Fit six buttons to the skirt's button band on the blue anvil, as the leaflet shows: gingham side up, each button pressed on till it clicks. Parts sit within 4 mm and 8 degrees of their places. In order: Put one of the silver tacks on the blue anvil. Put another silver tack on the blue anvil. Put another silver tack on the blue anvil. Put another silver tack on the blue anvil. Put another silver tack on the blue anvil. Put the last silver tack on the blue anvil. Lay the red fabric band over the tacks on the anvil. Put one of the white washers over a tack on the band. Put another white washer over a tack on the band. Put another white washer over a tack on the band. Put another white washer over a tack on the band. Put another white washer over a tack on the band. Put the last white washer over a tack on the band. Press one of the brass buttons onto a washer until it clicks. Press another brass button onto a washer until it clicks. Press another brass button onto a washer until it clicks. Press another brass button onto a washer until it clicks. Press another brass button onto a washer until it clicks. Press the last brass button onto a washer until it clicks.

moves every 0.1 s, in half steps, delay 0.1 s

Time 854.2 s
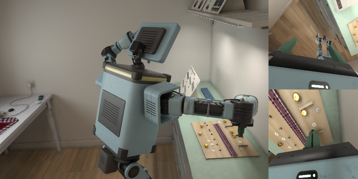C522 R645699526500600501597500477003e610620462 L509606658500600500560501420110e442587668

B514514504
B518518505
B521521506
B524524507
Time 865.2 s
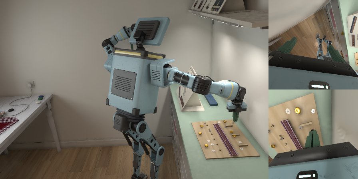C522 R655698575500600500600500495002e590617539 L495606772499600500573500431110e428587770

R496500603e542502529
R496500603e547504535
R496500600
R496498603
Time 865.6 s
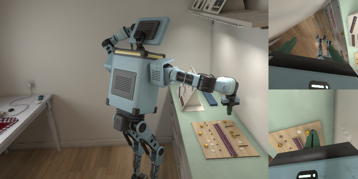C522 R654698595500600501600500495002e600617546 L496606772500600500573500431110e428586770

R496500603
R496500603500502500500
R498500602
R498500602500500500500
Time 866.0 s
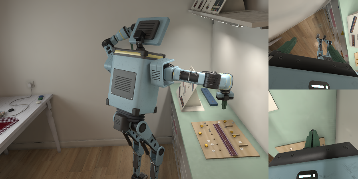C522 R653698618500600500600500494002e611618558 L495606772499600500573500431110e428586770

R498500602
R496500603
R496500603
R498500602
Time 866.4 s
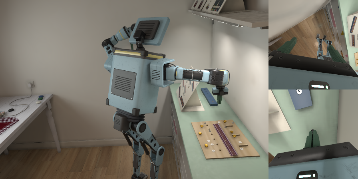C522 R653698641500600500600500494002e621619574 L495606772499600500573500431110e428586770

R498500602e533498587
R496502603
R498504602
R498510593
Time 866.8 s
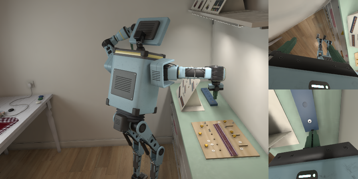C522 R652699664500600501600500494002e627620594 L495606772499600500573500431110e428587770

R498516579
R497516561
R499514542
R501514521
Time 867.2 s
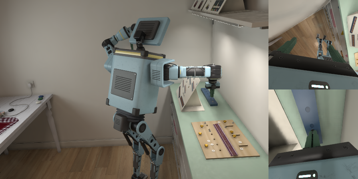C522 R651702678500600501600500494002e628622608 L495606772500600500573500431110e428587770

R500516506
R500516500
R500514500
R500508500
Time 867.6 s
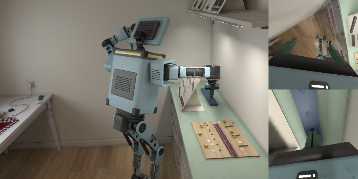C522 R651706679500600501600500494002e628624609 L496606772500600500573500431110e428587770

hold
hold
R499504499499500499500
R499508499
R499510499
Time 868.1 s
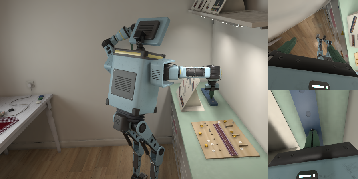C522 R651706679500600500600500494002e628624610 L495606772500600500573500431110e428587770

R500510500
R500506500
hold
hold
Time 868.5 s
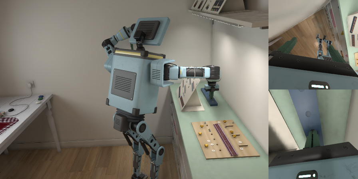C522 R651708679500600500600500494002e628625610 L495606772500600500573500431110e428587770

R500500500500500500514
hold
hold
hold
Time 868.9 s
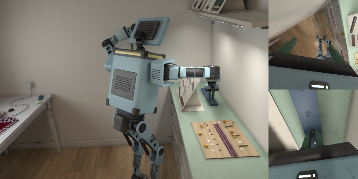C522 R651708679500600500600500494016e628625610 L495606772500600500573500431110e428587770

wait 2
R500482500
R500464497
R495456483500502500500
R488458462
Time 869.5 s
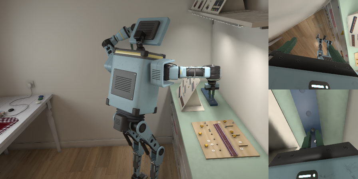C522 R651703678500600500600500494016e628622607 L495606772500600500573500431110e428587770

R480476439500504500500
R474494420499506501500e491486421
R471502409499506501500e484488413
R471502409500506500500
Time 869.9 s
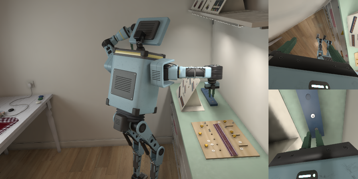C522 R646699663501600500600499491016e626619590 L496606772500600500573500431110e428587770

R470502407501506501500
R470504410500504503500
R475502422499504501500
R478502433499504501500
